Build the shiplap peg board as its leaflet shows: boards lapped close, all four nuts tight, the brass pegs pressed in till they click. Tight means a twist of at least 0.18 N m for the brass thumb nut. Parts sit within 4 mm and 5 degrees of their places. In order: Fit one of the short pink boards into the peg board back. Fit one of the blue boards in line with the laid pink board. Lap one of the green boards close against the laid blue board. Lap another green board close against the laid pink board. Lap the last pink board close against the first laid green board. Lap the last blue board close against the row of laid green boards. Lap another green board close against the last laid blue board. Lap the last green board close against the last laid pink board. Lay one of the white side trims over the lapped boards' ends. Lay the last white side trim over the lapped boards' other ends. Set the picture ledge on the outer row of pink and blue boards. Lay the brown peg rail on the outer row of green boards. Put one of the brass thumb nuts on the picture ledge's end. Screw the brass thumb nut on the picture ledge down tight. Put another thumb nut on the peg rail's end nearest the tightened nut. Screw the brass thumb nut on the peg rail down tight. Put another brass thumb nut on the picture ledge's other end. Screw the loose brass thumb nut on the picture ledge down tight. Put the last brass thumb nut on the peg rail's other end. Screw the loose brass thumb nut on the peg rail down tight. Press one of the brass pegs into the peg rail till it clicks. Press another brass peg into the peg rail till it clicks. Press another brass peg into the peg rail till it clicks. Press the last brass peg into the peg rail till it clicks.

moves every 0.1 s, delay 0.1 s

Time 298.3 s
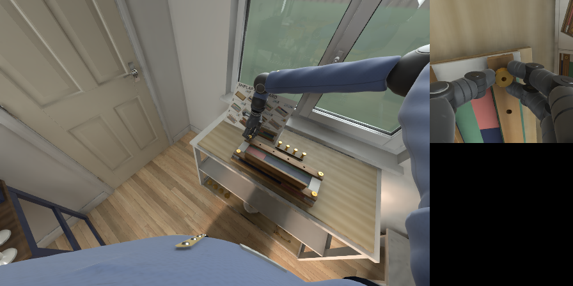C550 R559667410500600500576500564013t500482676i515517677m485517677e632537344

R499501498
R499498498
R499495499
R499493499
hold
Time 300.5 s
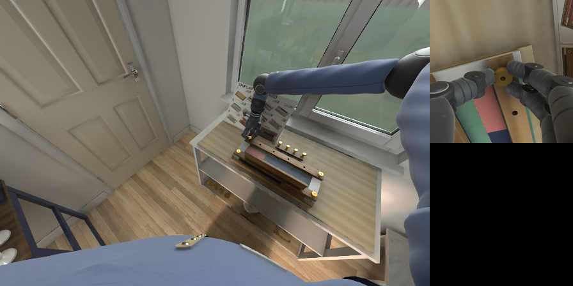C550 R558669409500600500587500549013t500481677i515516677m485517677e632538343

R498498500500551500500t500513495i500493497m500490497
R498498501500552500500t500512496i500494498m500491497
R499498501500552500500t500511496
R499498501500552500500
R499498501500552500500e502514498
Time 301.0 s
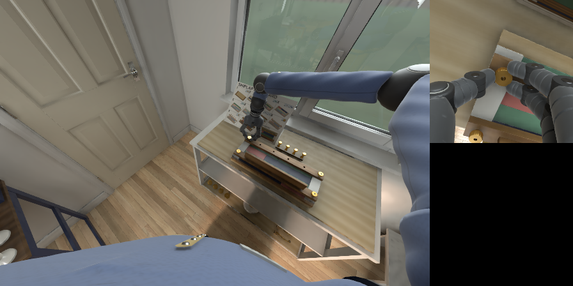C550 R558668410500600500591500459014t500481677i515517677m485518678e634548342

R500498501500552500500
R500498501500551500500
R500498501500551500500
R500498500500550500500e502513498
R501498500500550500500
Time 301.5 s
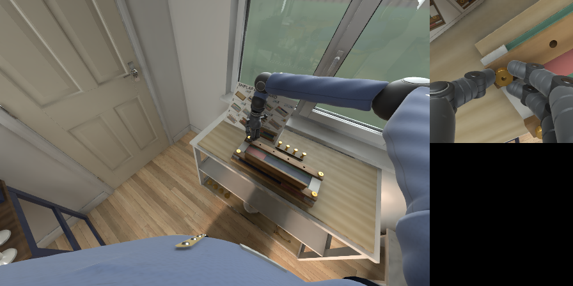C550 R559669410500600499520499402014t500481677i515517677m485518678e636556341

R501498500500549500500
R501498500500550500500
R501498499500550499500
R501498499500549499500e501510498
R501499499500546500500
